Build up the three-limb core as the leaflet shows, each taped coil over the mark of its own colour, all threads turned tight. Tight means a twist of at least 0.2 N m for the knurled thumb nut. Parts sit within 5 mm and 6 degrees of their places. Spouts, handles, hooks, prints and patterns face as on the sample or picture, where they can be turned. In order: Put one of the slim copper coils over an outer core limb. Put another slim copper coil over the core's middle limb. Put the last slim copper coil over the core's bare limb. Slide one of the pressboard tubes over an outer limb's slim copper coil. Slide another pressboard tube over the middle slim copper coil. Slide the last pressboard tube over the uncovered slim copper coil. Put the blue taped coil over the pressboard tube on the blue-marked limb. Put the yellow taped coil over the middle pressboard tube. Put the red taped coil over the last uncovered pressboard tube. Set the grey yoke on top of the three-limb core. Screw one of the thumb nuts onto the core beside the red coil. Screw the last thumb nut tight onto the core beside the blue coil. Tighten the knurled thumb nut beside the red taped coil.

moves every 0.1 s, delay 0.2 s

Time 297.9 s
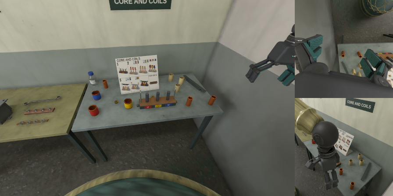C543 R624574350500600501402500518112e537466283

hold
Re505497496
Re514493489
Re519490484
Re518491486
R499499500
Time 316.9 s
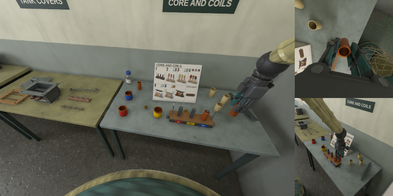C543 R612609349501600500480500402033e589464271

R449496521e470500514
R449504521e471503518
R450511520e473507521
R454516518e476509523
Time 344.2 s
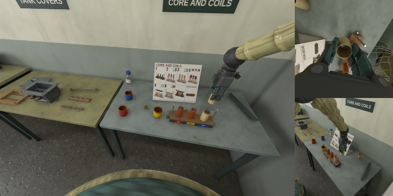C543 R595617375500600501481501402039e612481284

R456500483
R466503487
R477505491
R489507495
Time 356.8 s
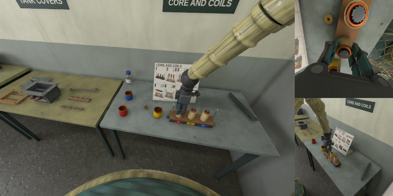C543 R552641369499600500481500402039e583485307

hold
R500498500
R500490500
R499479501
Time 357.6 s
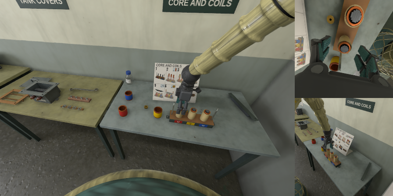C543 R551633370498600500481500402079e584481302

R456482525
R452491527
R452498528500500500500
R452502528
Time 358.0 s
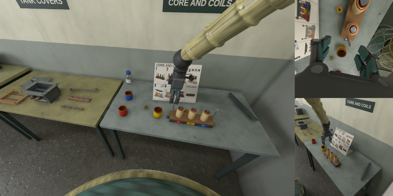C543 R538619378499600500481500402079e578478301

R452505527
R451507527
R453510527
R453512527501500500500
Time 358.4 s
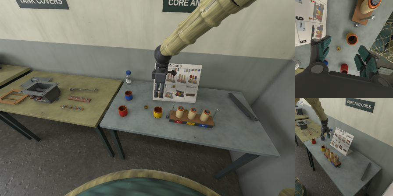C543 R517619390499600500481500402079e563484311

R453514527
R453515527
R454517527500500500500
R455518526
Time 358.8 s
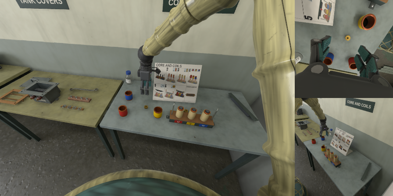C543 R494625403500600500481500402079e544497323

R456520525e476538523
R458520524e489544527
R466520521501500500500e495542524
R474517516e496535519
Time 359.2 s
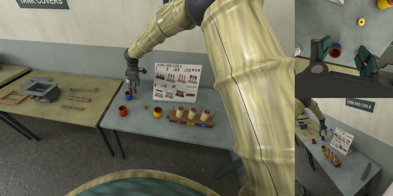C543 R477632413500600499481499402079e535509331

R484513509e499524513
R493509505e502515508
R498505502e503507504
Re502502501
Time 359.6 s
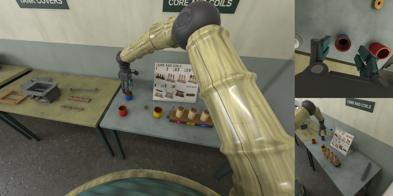C543 R465639420501600499481499402079e532525339

hold
hold
hold
hold
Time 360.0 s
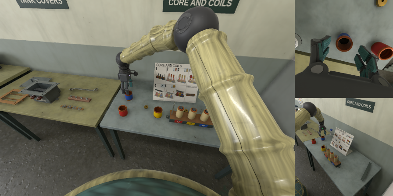C543 R464640421500600500481500402079e533526340

R501500500
hold
hold
hold
R500508499
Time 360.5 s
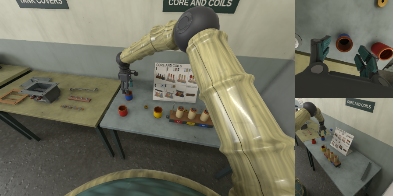C543 R464640421500600500481500402079e533526340

R500516499
R499522499
R499522500
R500517500e502511505
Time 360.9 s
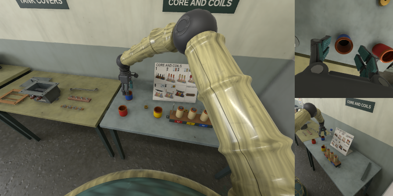C543 R464645420500600500481500402079e533528341

R501511500e506509505
R500506500e505506503
hold
hold
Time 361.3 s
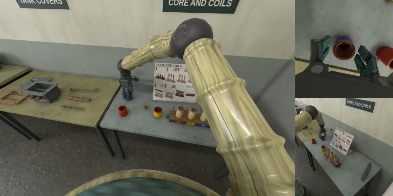C543 R464652420500600500481500402079e533534343

hold
R501500500500500500472
hold
hold
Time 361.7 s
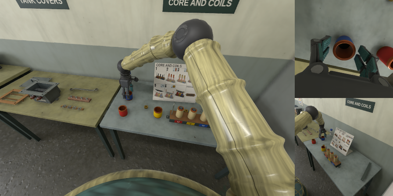C543 R464652421500600500481500402079e533534343

hold
R500498500
R500491499
R503481498500500500495
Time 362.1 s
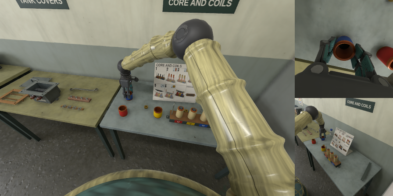C543 R464652421500600500481500402055e533534343

R513470494
R525464489
R535464484
R540467481500500500500
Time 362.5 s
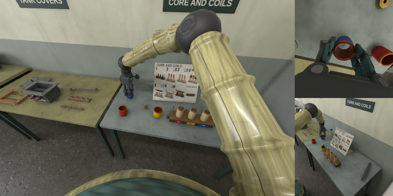C543 R468644419500600500481500402054e536528341

R543471480e539466483
R544473480e540470482
R545475480e539471481
R545476479e538472479
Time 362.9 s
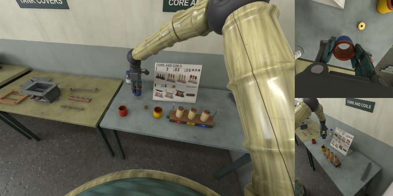C543 R485631411500600501481501402054e551512334

R546477479e538474477
R547478479e538477476
R547479479e539478475
R547480478e538480474
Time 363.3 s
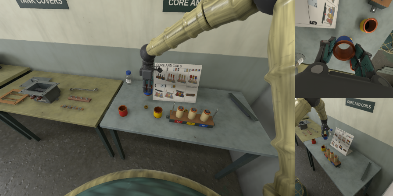C543 R505622402500600501481501402054e567500325

R547481478e538482473
R548482478e538484472
R548483478e537486471
R548484478e537488470
